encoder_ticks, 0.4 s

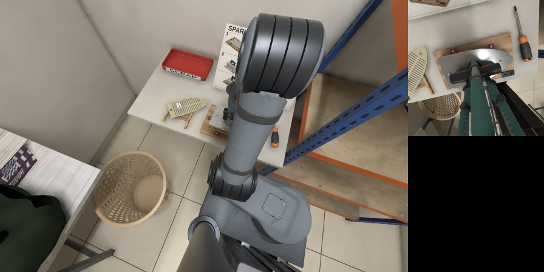R joints -78 70 14 137 -11 20 -21, 395 190 117, 20 0 -98, 49 -86 10, 39. Torso joints 799. Base. Camera -5 190 759, 37 14 -92, 36 -93 0
1159,2841,2211,3611,1927,2272,1804,39,799,0,0,2048

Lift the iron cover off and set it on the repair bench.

1157,2842,2198,3613,1922,2281,1806,28,799,0,0,2048
